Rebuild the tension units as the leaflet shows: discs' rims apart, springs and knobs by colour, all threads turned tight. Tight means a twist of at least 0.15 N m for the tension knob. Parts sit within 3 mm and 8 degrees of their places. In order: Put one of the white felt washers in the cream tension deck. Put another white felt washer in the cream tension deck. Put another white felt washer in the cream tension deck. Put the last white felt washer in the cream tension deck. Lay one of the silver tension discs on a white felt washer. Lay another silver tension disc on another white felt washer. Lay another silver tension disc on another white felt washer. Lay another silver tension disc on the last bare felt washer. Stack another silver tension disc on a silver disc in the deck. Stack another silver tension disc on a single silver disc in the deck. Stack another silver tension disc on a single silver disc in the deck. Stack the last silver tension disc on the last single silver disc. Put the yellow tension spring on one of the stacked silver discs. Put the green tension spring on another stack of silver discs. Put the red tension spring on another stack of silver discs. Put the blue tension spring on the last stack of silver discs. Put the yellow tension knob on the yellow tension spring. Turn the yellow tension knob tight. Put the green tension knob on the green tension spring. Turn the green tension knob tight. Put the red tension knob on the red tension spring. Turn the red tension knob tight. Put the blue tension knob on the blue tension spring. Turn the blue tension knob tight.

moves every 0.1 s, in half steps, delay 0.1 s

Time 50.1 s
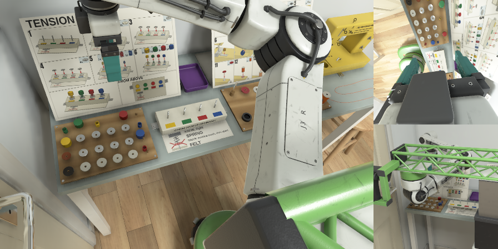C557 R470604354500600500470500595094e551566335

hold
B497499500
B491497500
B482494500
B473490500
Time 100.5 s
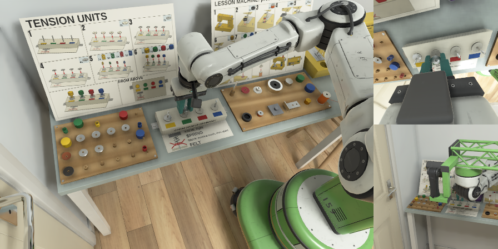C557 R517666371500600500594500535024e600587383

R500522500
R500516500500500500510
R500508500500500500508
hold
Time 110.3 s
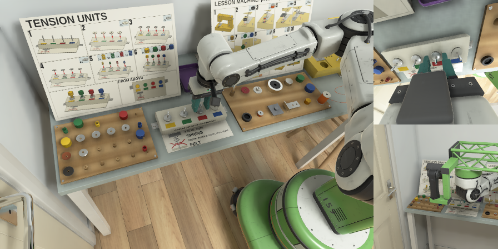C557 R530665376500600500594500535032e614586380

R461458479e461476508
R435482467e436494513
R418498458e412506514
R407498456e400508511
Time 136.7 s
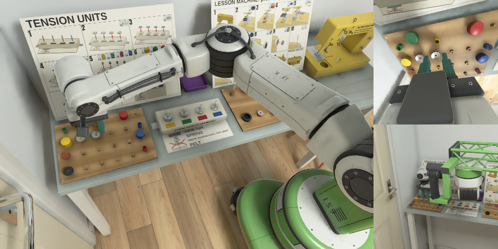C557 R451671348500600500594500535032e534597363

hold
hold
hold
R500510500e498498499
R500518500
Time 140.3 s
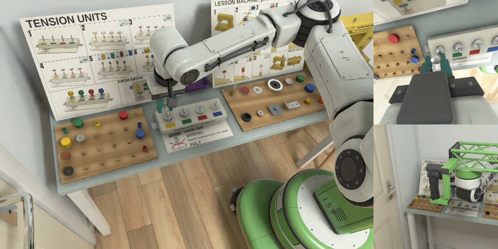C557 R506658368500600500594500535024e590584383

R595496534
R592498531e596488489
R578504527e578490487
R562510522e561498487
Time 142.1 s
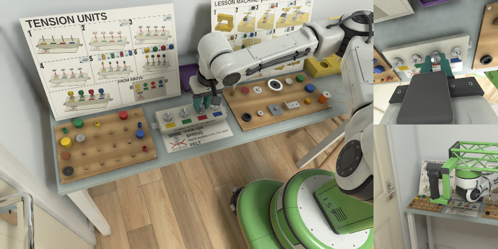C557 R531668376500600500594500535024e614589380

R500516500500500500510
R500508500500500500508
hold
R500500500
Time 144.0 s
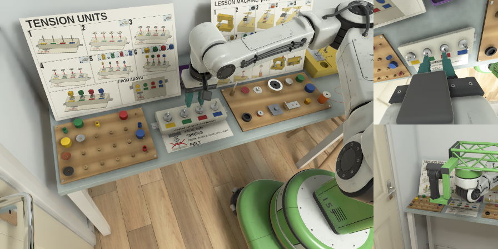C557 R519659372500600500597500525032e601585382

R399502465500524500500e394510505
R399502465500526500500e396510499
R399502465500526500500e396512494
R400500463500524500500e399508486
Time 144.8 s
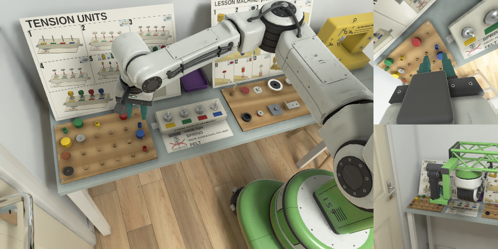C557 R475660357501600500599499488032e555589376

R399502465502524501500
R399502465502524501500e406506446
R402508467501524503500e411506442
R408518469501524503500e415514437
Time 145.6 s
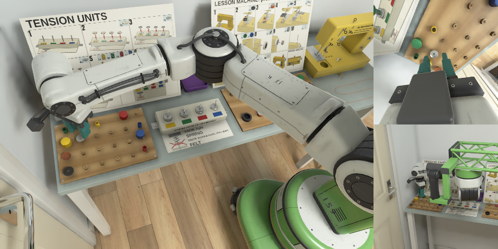C557 R440669344501600500591499459032e524597355

R499514502
R502504501500500500500
hold
hold
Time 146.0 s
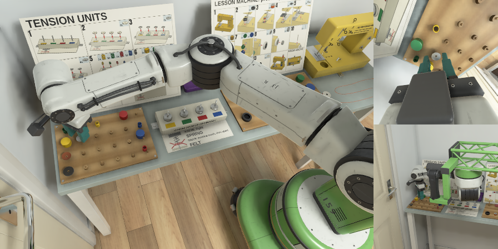C557 R440671344500600500591500459032e524598355

hold
R500510500
R501518498
R501520498
R500516500
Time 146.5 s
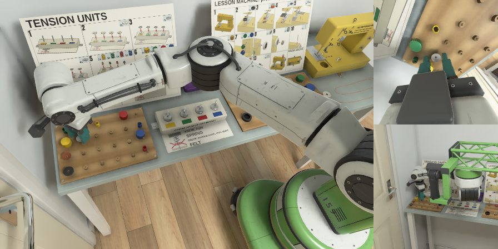C557 R440674344500600500591500459032e524600354

R500510500
hold
R502500501
R502500501500500500493
hold
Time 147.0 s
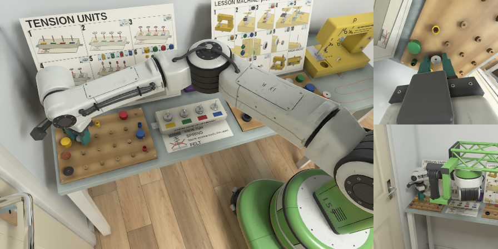C557 R440676344500600500591500459032e524601354

hold
hold
R500498500500500500495
hold
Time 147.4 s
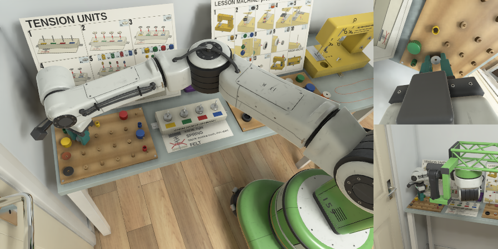C557 R440676344500600500591500459024e524601354

hold
R500500500
R500500500500500500495
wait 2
R500486500
R502468501e501478506
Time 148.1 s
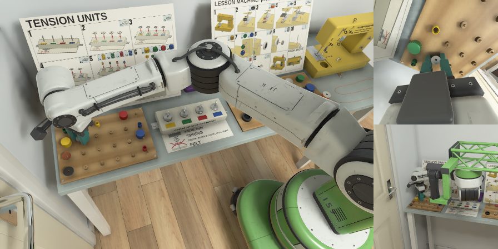C557 R440675344500600500591500459024e524600354

R509444504500498500500e509464515
R522428507500496500500e525456528
R547438516500490500500e547462545
R570458524500484500500e564472556
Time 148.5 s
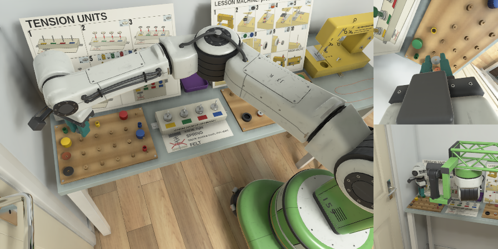C557 R445662346500600501593501462024e530592361

R587480531498482499500e582484561
R598492533498480499500e590490559
R601496535498478499500e592490553
R601500535499478497500e590494545
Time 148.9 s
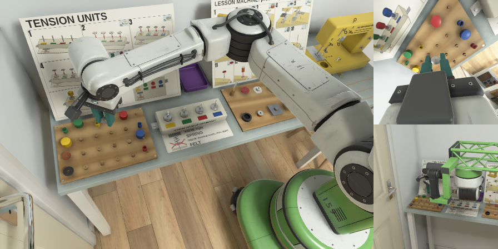C557 R465659353499600500597501476024e549589373

R600498534499478497500e592490539
R600498534500478500500
R599498536500478500500
R599498536498478499500
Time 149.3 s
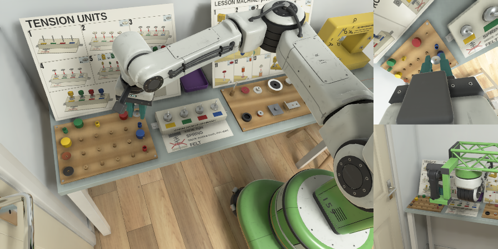C557 R486659361499600500600501493024e570588381

R600498534499478497500e597490516
R600498534501480498500e599484510
R599498536500480500500
R599498536498478499500
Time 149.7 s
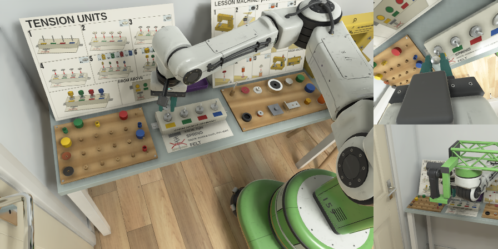C557 R508659368500600500600500508024e592586383

R597496535498478499500e599488491
R598498533500480500500e601482485
R598498533501480498500e597484480
R594496535501480498500e590486475
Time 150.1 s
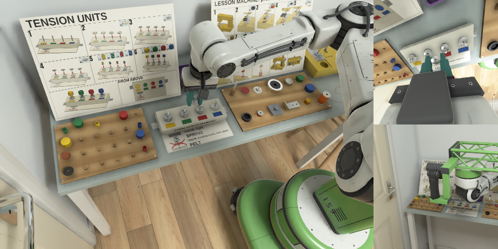C557 R529658376500600500597500524024e614583380

R581504529500482500500e577494474
R564508523500486500500e557496478
R539514514500492500500
R517516507500496500500
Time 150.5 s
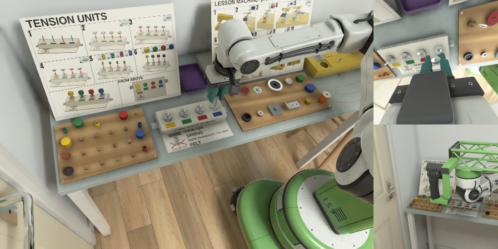C557 R543659381500600500594500534024e627582375

R506512502
hold
R500500500
hold
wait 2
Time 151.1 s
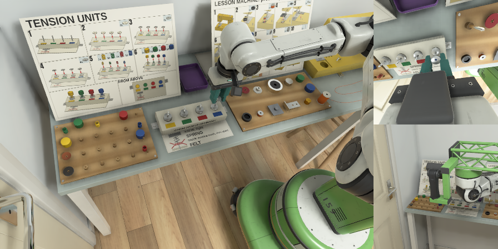C557 R544661381500600500594500535024e628583375

R500508500
R500516500
R500520500
R500524500
R500526500
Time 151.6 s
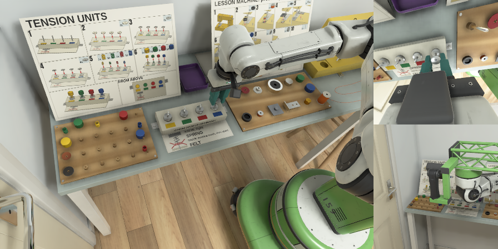C557 R544665381500600500594500535024e627586375

R500524500
R500520500
R500516500500500500510
R500508500500500500508
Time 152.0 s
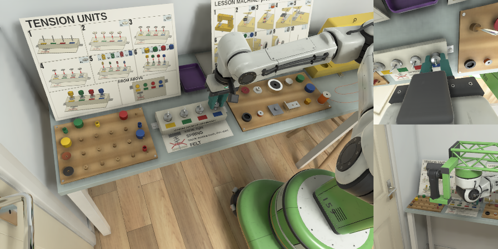C557 R544670381500600500594500535024e627590376

hold
hold
hold
hold
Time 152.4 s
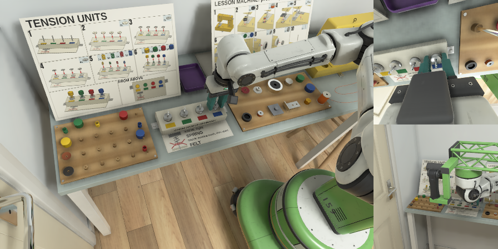C557 R544670381500600500594500535032e627590376

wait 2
R500486500
R498468499
R494452498
R483446496500500500493e482460505
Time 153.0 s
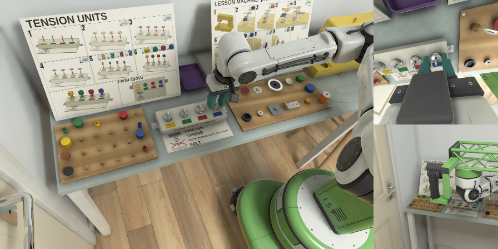C557 R543666381500600500594500535032e627586376

R456460488
R428482482
R408496476
R399500475
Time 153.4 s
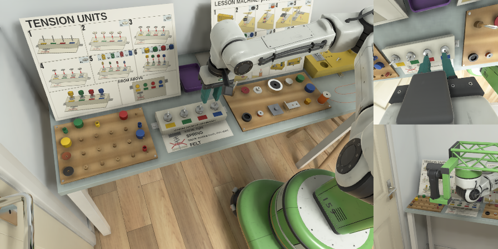C557 R532659378500600500594500535025e614584380

R395502474500500500496e396506520
R395502474e393504514
R396502473e393508507
R398502474e396512501
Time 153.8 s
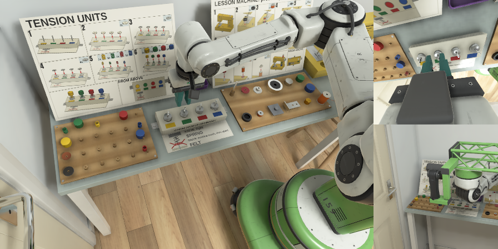C557 R509659372500600500594500535021e590586383

R397502475e398512495
R395500474e396508487
R396502473e393508480
R395500474e398508474
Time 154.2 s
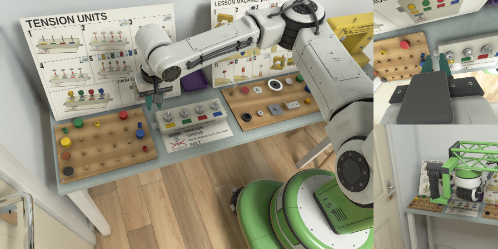C557 R487660367500600500594500535021e568588380

R397500475e399508468
R398502474e401506462
R398508474
R403514477
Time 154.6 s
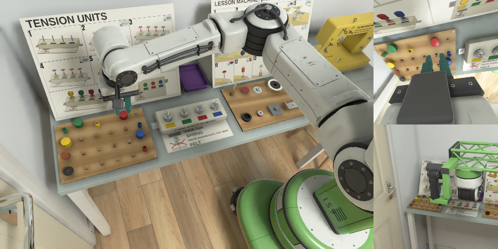C557 R464661361501600500594500535021e546590372

R426530482
R451546487
R474542495
R491528499e489510491
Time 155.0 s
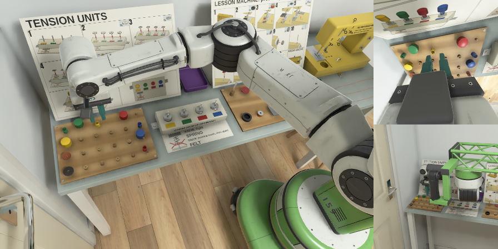C557 R450668357501600500594500535021e534596364

R501514503
hold
hold
hold
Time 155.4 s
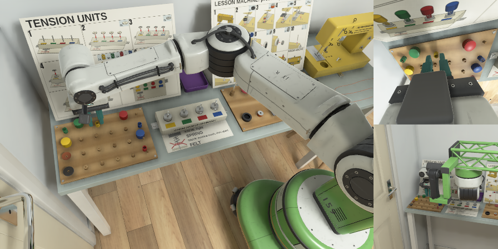C557 R450671357500600500594500535021e534596364

R500498500
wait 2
R502508501
R501518503
R501520503
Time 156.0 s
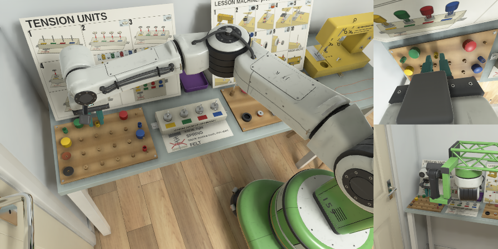C557 R450673358500600500594500535021e534597363

R502516501
R502510501
hold
hold
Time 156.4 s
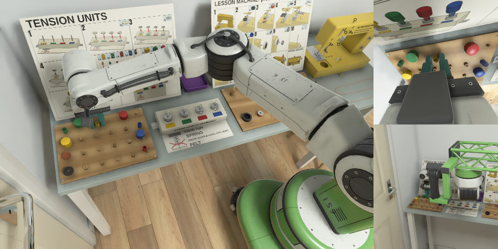C557 R450675358500600500594500535021e534599363

R500498500500500500493
hold
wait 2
R500500500500500500493
R500500500500500500496
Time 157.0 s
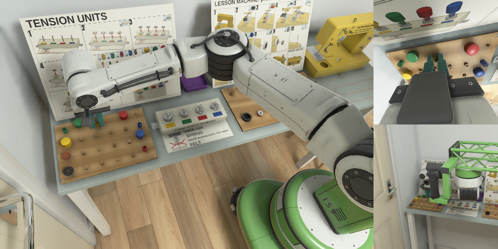C557 R450675358500600500594500535013e534599363

hold
R501500498500500500497
R501500498500500500497
R500500500500500500497
R500500500500500500497
R500500500500500500497
R500500500500500500497
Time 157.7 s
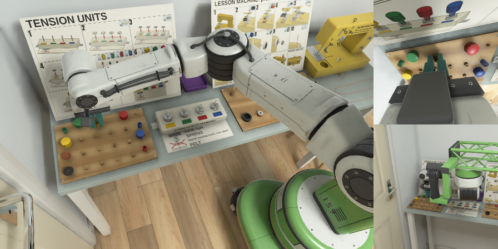C557 R450675358500600500594500535013e534599363

R500496500500500500497
R500484500500500500497
R502466501500500500497
R509440501500500500497
R519422503500500500497e520452520
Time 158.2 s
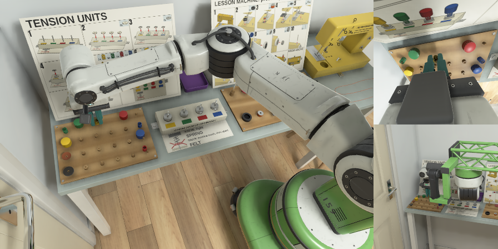C557 R450668358500600500594500535013e535595365

R545430508500500500497e545452534
R573452509500500500497e569464545
R596474515500500500497e590478549
R604488516498500499497e597488549
